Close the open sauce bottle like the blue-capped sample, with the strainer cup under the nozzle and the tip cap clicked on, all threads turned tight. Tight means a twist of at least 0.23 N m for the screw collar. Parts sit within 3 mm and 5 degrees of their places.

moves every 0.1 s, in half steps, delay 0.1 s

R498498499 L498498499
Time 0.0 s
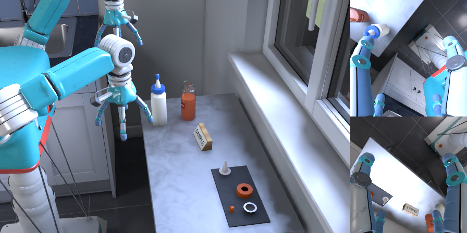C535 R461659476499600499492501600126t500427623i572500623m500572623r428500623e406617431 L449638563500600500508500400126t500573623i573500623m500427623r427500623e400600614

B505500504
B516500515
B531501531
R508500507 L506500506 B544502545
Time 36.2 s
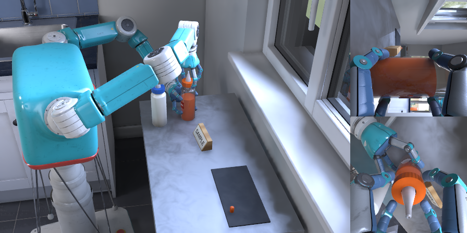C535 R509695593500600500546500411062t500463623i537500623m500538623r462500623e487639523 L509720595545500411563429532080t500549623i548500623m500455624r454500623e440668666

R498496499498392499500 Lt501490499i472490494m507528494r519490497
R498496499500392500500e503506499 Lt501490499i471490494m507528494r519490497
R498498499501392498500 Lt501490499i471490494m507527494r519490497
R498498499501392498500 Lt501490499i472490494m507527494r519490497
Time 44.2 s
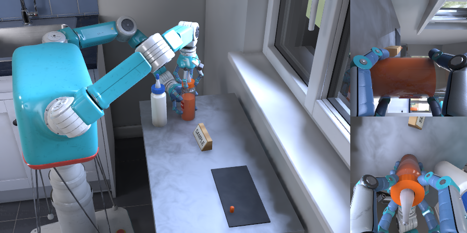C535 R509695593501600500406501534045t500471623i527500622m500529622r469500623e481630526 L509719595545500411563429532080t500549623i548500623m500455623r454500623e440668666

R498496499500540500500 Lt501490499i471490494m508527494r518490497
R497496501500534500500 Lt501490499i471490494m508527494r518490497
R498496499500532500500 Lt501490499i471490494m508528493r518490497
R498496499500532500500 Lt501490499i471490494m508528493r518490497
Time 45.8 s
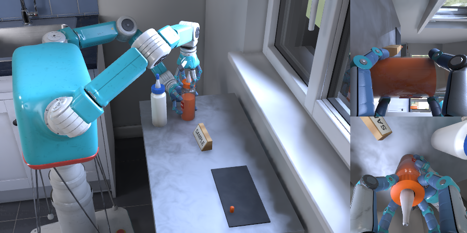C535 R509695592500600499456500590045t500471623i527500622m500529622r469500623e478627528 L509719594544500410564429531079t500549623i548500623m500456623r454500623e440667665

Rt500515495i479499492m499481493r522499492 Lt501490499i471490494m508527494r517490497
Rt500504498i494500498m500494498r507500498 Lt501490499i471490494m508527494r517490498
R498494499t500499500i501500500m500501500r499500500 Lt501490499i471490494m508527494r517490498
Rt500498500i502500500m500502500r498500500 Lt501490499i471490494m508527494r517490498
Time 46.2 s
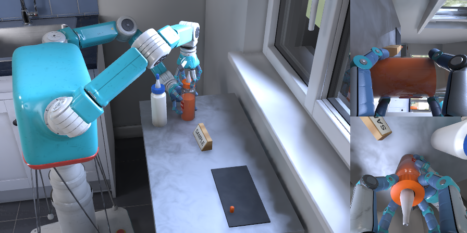C535 R509695593500600499456500590046t500470623i528500623m500529622r469500623e478627528 L509720594544500410564430531079t500549623i548500623m500455623r454500623e440667665

Rt500497500i503500500m500503500r497500500 Lt501490499i471490494m508526494r517490497
Rt500496500i504500500m500504500r496500500 Lt501490499i471490494m508526494r517490497
Rt500496500i506500500m500504500 Lt501490500i471490495m508526495r517490498
Rr498500500 Lt501490499i471490494m508526494r517490498
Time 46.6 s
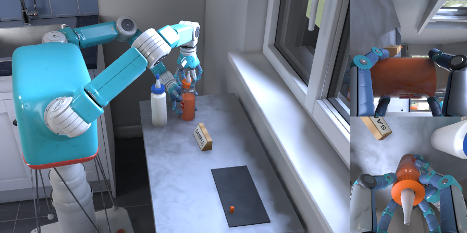C535 R509695592500600499456500590053t500466623i531500623m500533623r465500623e478627528 L509720594544500410564429531079t500549623i548500623m500455623r454500623e440667665

Rm500502500 Lt501490499i471490494m508527494r517490498
Lt501490499i471490494m509527494r517490498
Lt501490499i471490494m509526494r517490498
Lt501490499i471490494m509526494r517490498
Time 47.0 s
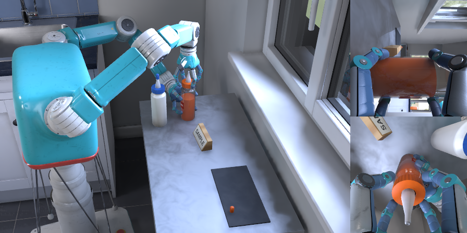C535 R509695592500600499456500590059t500464623i536500623m500536623r464500623e478627528 L509720594544500410564429531079t500549623i548500623m500455623r454500623e440667665

R498492499 Lt501490499i471490494m509526494r517490498
R498476499 Lt501490500i471490494m509527494r517490498
R497456496 Lt501490500i471490494m509526494r517490498
R500432484 Lt501490499i471490494m509526494r517490498
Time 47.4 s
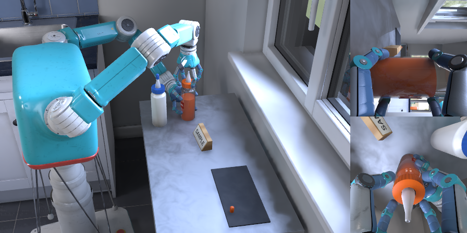C535 R509694592500600499456500590059t500464623i536500623m500536623r464500623e478626528 L509720594544500410564429531079t500549623i548500623m500455623r454500623e440668665

R504420463t500504500i495500500m500496500r505500500 Lt501490499i471490494m509527494r517490498
R511434435t500511500i488500500m500489500r512500500 Lt501490499i471490494m509527494r517490498
R517460411t500511500i488500500m500489500r512500500 Lt501490499i471490494m509527494r517490498
R522484398t500503500i497500500m500497500r503500500 Lt501490499i471490494m509526494r517490498
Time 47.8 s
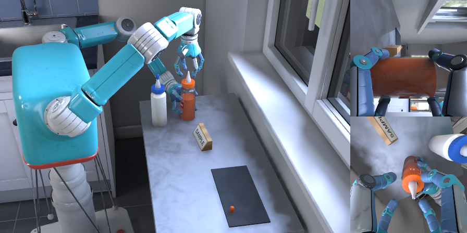C535 R510679585500600500456500590051t500468623i532500623m500533623r468500623e477619521 L509720594544500410564429531079t500549623i548500623m500455623r454500623e440668665

R523498396t500507498i489500496m500490497r511500496 Lt501490499i471490494m509526494r517490498
R523510396t500504500i496500500m500497500r504500500 Lt501490500i471490494m509527494r517490498
R521516395t500506498i491500497m500492497r509500497 Lt501490500i471490494m509527494r517490498
R520522397t500512495i482500492m500482492r518500492 Lt501490499i471490494m509526494r517490498
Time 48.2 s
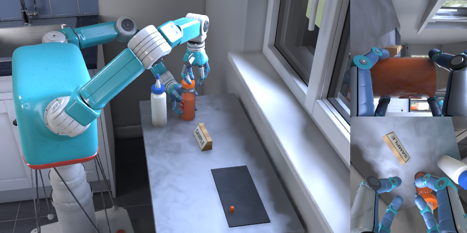C535 R516679563500600500456500590033t500477622i522500622m500523622r478500622e480614501 L509720594544500410564429531079t500549623i548500623m500455623r454500623e440668665

R522526398t500501500i498500500m500498500r502500500e499500419 Lt501490499i471490494m509526494r517490498
R523530401t500506498i492500497m500492497r508500497 Lt501490499i471490494m509527494r517490498
R520532401501500498500t500493504i511500505m500510505r489500505 Lt501490499i471490494m509527494r517490498
R520536401m500508504 Lt501490499i471490494m509527494r517490498
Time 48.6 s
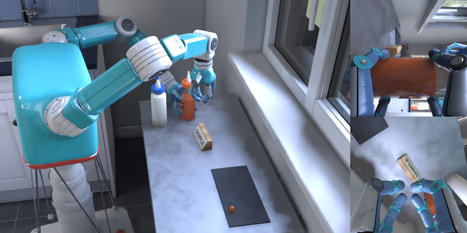C535 R520685541499600500456500590019t500483620i513500619m500515619r487500619e480615483 L509719594544500410564429531079t500549623i548500623m500455623r454500623e440667665

R520536401e500530425 Lt501490499i471490494m509526494r517490498
R522536402e500536425 Lt501490499i471490494m509526494r517490498
R522536402e496534429 Lt501490499i471490494m509526494r517490498
R521536400e493540430 Lt501490500i471490494m509527494r517490498
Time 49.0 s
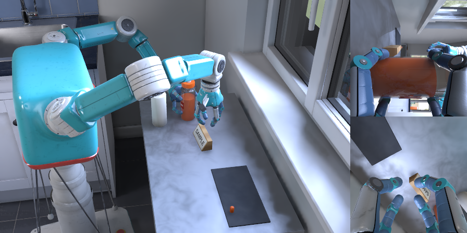C535 R525693520500600501456499590031t500478623i522500623m500522623r478500623e480620466 L509719594544500410564429531079t500548623i548500623m500455623r454500623e440668665

R520536401e491544433 Lt501490500i471490494m509527494r517490498
R520536401 Lt501490499i471490494m509526494r517490498
R520534401 Lt501490499i471490494m509526494r517490498
R520534401 Lt501490499i471490494m509527494r517490498
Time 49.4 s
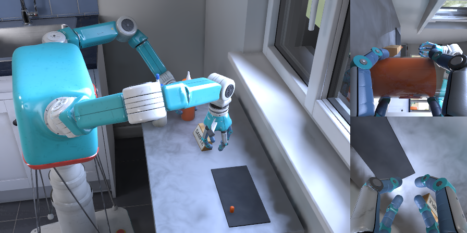C535 R530702499500600501456499590032t500477623i522500623m500522623r478500623e478629452 L509720594544500410564429531079t500549623i548500623m500455623r454500623e440668665

R521536400498502499500e486538456 Lt501490499i471490494m509527494r517490498
R523536401 Lt501490499i471490494m509527494r517490498
R521538404 Lt501490499i471490494m509526494r517490498
R518542414 Lt501490499i471490494m509526494r517490498
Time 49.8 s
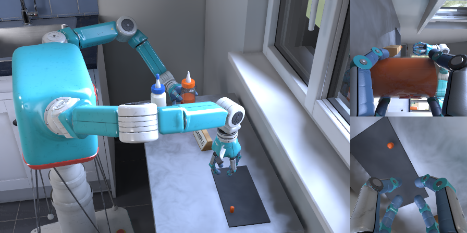C535 R535710478500600500457500590032t500477623i522500623m500522623r478500623e475636443 L509720594544500410564429531079t500548623i548500623m500455623r454500623e440668665

R514546428 Lt501490500i471490494m509526494r517490498
R509542455 Lt501490500i471490494m509527494r517490498
R503534479 Lt501490500i471490494m509527494r517490498
R498518495 Lt501490499i471490494m509527494r517490498
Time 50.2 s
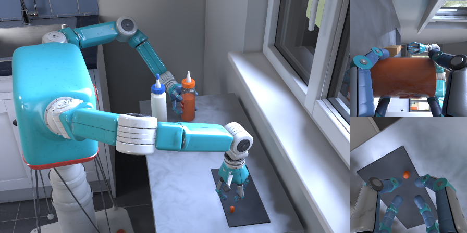C535 R538720463500600500457500590032t500477623i522500623m500522623r478500623e474641439 L509720594544500410564429531079t500549623i548500623m500455623r454500623e440668665

Lt501490499i471490494m509527494r517490498
Lt501490499i471490494m509527494r517490498
Lt501490499i471490494m509526494r517490498
R500498500t500504500i497500500m500497500r503500500 Lt501490499i471490494m509526494r517490498
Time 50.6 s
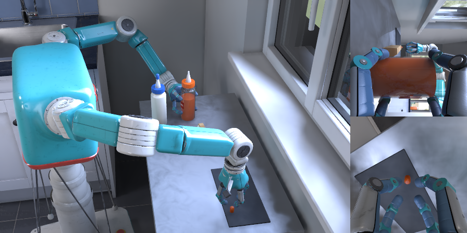C535 R538723462500600500457500590032t500477623i522500623m500522623r478500623e475642439 L509720594544500410564429531079t500548623i548500623m500455623r454500623e440668665

R502510501t500504498i495500498m500495498r505500498 Lt501490499i471490494m509527494r517490498
R501524503t500503500i497500500m500497500r503500500 Lt501490499i471490494m509527494r517490498
R501534503t500503499i496500499m500496499r504500499 Lt501490499i471490494m510526494r517490498
R502536501t500506498i492500497m500492497r508500497 Lt501490499i471490494m510526494r517490498
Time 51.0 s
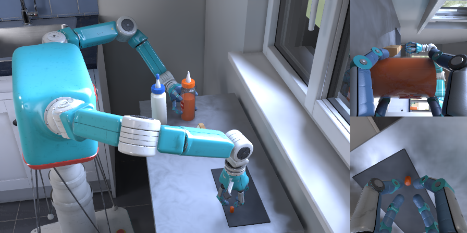C535 R538726463500600500457500590025t500481622i519500622m500519622r481500622e476643440 L509720594544500410564429531079t500548623i548500623m500455623r454500623e440668665

R502530501t500504501i497500501m500497501r503500501 Lt501490500i471490494m510527494r517490498
R500518500m500498501 Lt501490500i471490494m510527494r517490498
R497506501t500502501i499500502m500499502r501500502 Lt501490499i471490494m510526494r517490498
Rt500505500i496500501m500496501r504500501 Lt501490499i471490494m510526494r517490498
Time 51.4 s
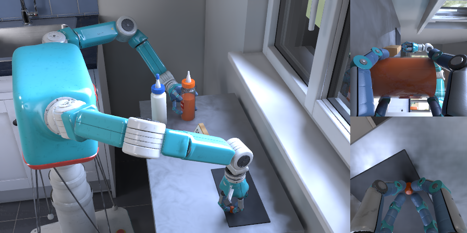C535 R539732463500600500457500590016t500485623i515500622m500515622r485500622e478646442 L509720594544500410564429531079t500549623i548500623m500455623r454500623e440668665

Rt500505500i495500500m500496500r505500500 Lt501490499i471490494m510527494r517490498
Rt500505500i495500500m500495500r505500500 Lt501490499i471490494m510527494r517490498
R498494499t500500499i494500500m500499500r506500500 Lt501490499i471490494m510526494r517490498
R498480499t500504498i495500497m500494497r505500497 Lt501490499i471490494m510526494r517490498
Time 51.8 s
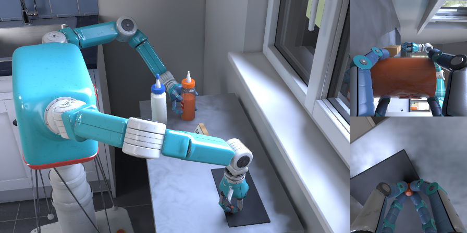C535 R539733463500600500457500590011t500489624i512500624m500513624r488500624e478646441 L509720594544500410564429531079t500548623i548500623m500455623r454500623e440668665

R497464505t500508495i490500493m500488493r511500493 Lt501490499i471490494m510526494r517490498
R492444523t500511494i485500490m500484490r515500490e490472501 Lt501490500i471490494m510527494r517490498
R488432543 Lt501490500i471490494m510527494r517490498
R483436568m500485492 Lt501490500i471490494m510527494r517490498
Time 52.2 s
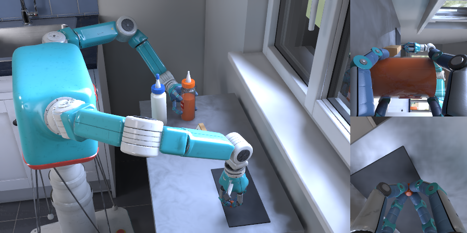C535 R538726465500600500457500590008t500490623i511500623m500511623r489500623e476643441 L509720594544500410564429531079t500548623i548500623m500455623r454500623e440668665

R479446584 Lt501490499i471490494m510527494r517490498
R478448590 Lt501490499i471490494m510527494r517490498
R475448591 Lt501490499i471490494m510526494r517490498
R475450591 Lt501490499i471490494m510526494r517490498
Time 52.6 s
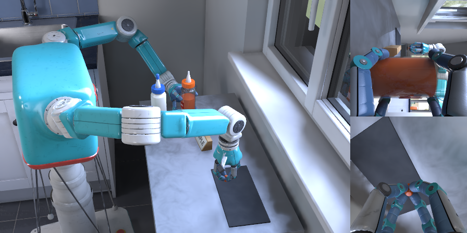C535 R535714482500600500457500590008t500490623i511500623m500511623r489500623e477637445 L509720594544500410564429531079t500548623i548500623m500455623r454500623e440668665

R477450592 Lt501490499i471490494m510526494r517490498
R477448592e513468546 Lt501490499i471490494m510527494r517490498
R475448591e513466551 Lt501490499i471490494m510526494r517491498
R478448590e513470551 Lt501490499i471490494m510526494r517491498
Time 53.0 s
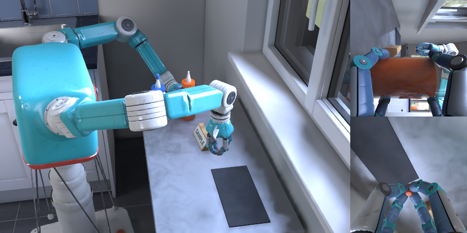C535 R530704501500600500457500590008t500490623i511500623m500511623r489500623e479631453 L509720594544500410564429531079t500548623i548500623m500455623r454500623e440668665

R478450590502500501500e515474556 Lt501490499i471490494m510526494r517491498
R478450590 Lt501490500i471490494m510527494r517491498
R475450591 Lt501490500i471490494m510526494r517491498
R475448591 Lt501490499i471490494m510526494r517491498
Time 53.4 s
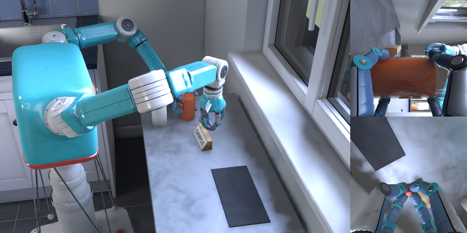C535 R526694521500600500457500590008t500490623i511500623m500511623r489500623e482625465 L509720594544500410564429531079t500548623i548500623m500455623r454500623e440668665

R475448591 Lt501490499i471490494m510527494r517491498
R478450590 Lt501490499i471490494m510527494r517491498
R477452592 Lt501490499i471490494m510526494r517491498
R476456594 Lt501490499i471490494m510526494r517491498
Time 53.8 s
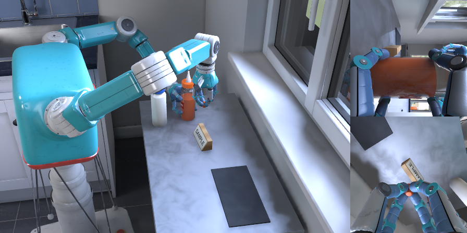C535 R521683541500600500457500590008t500490623i511500623m500511623r489500623e484620479 L509720594544500410564429531079t500548623i548500623m500455623r454500623e440668665

R476462594 Lt501490499i471490494m510526494r517491498
R474468597e491490586 Lt501490499i471490494m510527494r517491498
R473474599e488496592 Lt501490499i471490494m510526494r517491498
R475480600e487506593 Lt501490499i471490494m510526494r517491498
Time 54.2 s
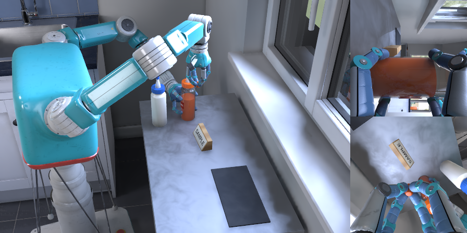C535 R516676561500600500457500590008t500490623i511500623m500511623r489500623e483617497 L509720594544500410564429531079t500548623i548500623m500455623r454500623e440667665

R476488598502498501500e487516593 Lt501490500i471490494m510526494r517491498
R476492594 Lt501490500i471490494m510526494r517491498
R478496586 Lt501490500i471490494m510526494r517491498
R482498566 Lt501490499i471490494m510527494r517491498
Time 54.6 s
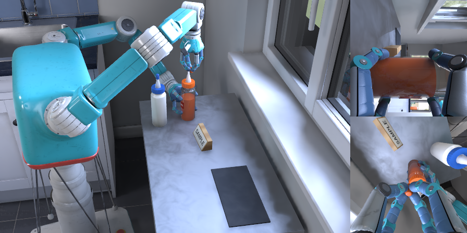C535 R511673582500600500456500590008t500490623i511500623m500511623r489500623e479620517 L509720594544500410564429531079t500549623i548500623m500455623r454500623e440667665

R489498542 Lt501490499i471490494m510527493r517491498
R495496518 Lt501490499i471490494m510526494r517491498
Lt501490499i471490494m510526494r517491498
Lt501490499i471490494m510526494r517491498
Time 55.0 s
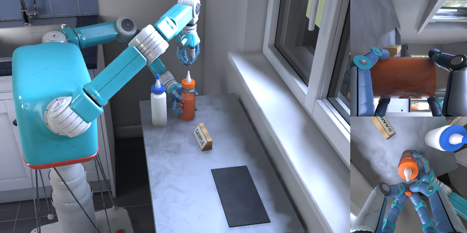C535 R509673593500600500456500590008t500490623i511500623m500511623r489500623e477624528 L509720594544500410564429531079t500548623i548500623m500455623r454500623e440667665

Lt501490499i471490494m510527494r517491498
R498500499 Lt501490499i471490494m510527494r517491498
R500512500 Lt501490499i471490494m510526494r517491498
R502522501 Lt501490499i471490494m510526494r517491498
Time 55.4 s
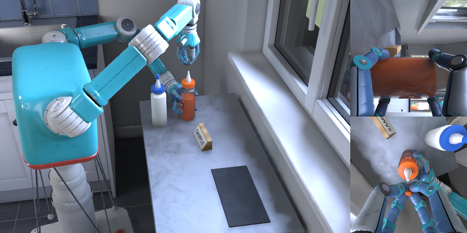C535 R509673593500600501456499590008t500490623i511500623m500511623r489500623e477624528 L509720594544500410564429531079t500548623i548500623m500455623r454500623e440667665

R500526500 Lt501490499i471490494m510526494r517491498
R498524499 Lt501490499i471490494m510526494r517491498
R499518497 Lt501490500i471490494m510526494r517491498
R500512500 Lt501490500i471490494m510527494r517491498
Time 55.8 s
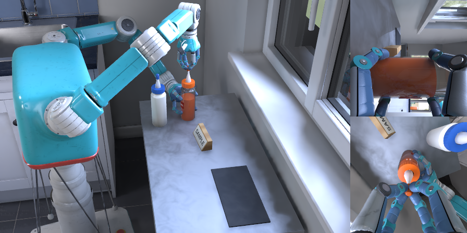C535 R509679593500600500456500590008t500490623i511500623m500511623r489500623e478626527 L509720594544500410564429531079t500548623i548500623m500455623r454500623e440667665

Lt501490500i471490494m510526494r517491498
Lt501490499i471490494m510526494r517491498
R496498498 Lt501490499i471490494m510526494r517491498
Lt501490499i471490494m510527493r517491498
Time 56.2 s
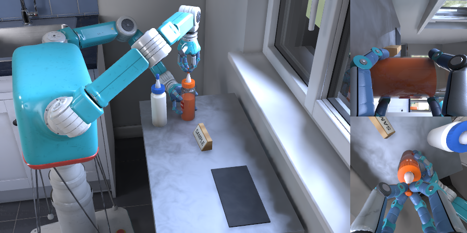C535 R510681593500600500456499590008t500490623i511500623m500511623r489500623e479626527 L509720594544500410564429531079t500549623i548500623m500455623r454500623e440667665

R498496499 Lt501490499i471490494m510527494r517491498
Rt500513493i481500489m500480488r519500488 Lt501490499i471490494m510527494r517491498
Rt500520487i471500479m500471478r529500478 Lt501490499i471490494m510526494r517491498
R498498499t500524483i467500473m500466472r533500472 Lt501490499i471490494m510526494r517491498
